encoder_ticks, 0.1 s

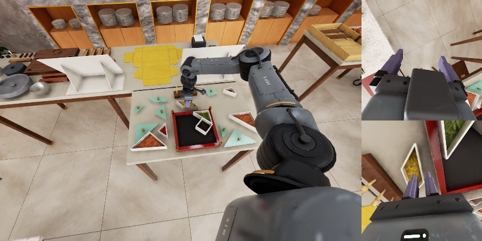R joints 78 72 -103 75 -65 3 66, 427 -580 59, 0 1 -100, -47 88 0, 20. L joints 55 -1 -2 62 2 -87 1, 774 227 284, 50 0 -87, 0 -100 0, 94. Torso joints 456. Base. Head -61 58. Camera 193 -60 774, 25 -46 -85, -88 -48 0
2932,2869,876,2904,1308,2080,2798,20,2670,2036,2027,2759,2066,1057,2055,94,456,0,0,2048,1352,2712

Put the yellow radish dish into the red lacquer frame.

2925,2866,875,2900,1315,2080,2797,20,2670,2036,2027,2759,2066,1057,2054,94,456,0,0,2048,1353,2712
